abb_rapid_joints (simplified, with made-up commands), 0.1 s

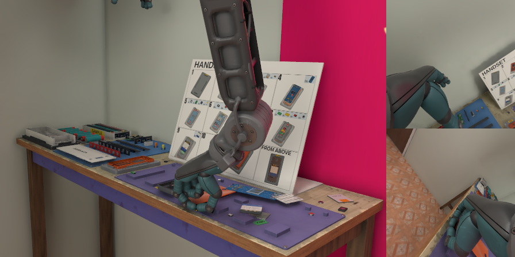R joints 2 82 -71 84 154 -44 -167, 173 -471 -3, 18 9 -98, -26 97 4, 0, tips 17 37 106, 19 52 108, 6 44 67, -10 41 58. L joints 102 20 -88 133 68 -101 111, 340 -21 445, 0 0 -100, -100 0 0, 96, tips 15 12 123, 21 -106 124, 4 -106 125, -13 -107 122. Torso joints 560. Base. Camera -343 -997 296, 68 71 -18, 73 -69 2
T_ROB_R: MoveAbsJ [2.3,81.7,-71.1,83.8,153.5,-43.8,-166.6], v10, fine, tool0;
T_ROB_R: g_MoveTo 0.0;
T_ROB_R: Set_thumb [17.3,36.6,105.9];
T_ROB_R: Set_index [19.4,52.4,107.6];
T_ROB_R: Set_middle [6.5,43.7,66.9];
T_ROB_R: Set_ring [-10.0,40.5,58.3];
T_ROB_L: MoveAbsJ [101.7,19.5,-88.3,133.5,67.8,-101.2,111.4], v10, fine, tool0;
T_ROB_L: g_MoveTo 96.0;
T_ROB_L: Set_thumb [15.1,12.0,123.1];
T_ROB_L: Set_index [21.1,-105.7,124.2];
T_ROB_L: Set_middle [4.0,-106.3,125.3];
T_ROB_L: Set_ring [-12.5,-106.9,121.6];
Set_torso [560.3];
Set_base [0.0,0.0,0.0];

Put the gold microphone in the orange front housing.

T_ROB_R: MoveAbsJ [2.3,82.2,-71.0,84.2,153.5,-43.9,-166.5], v20, fine, tool0;
T_ROB_R: Set_thumb [18.1,40.4,103.7];
T_ROB_R: Set_index [19.4,47.8,105.4];
T_ROB_R: Set_middle [6.5,43.7,63.9];
T_ROB_R: Set_ring [-10.0,41.3,56.9];
Set_base [-0.1,0.0,0.0];
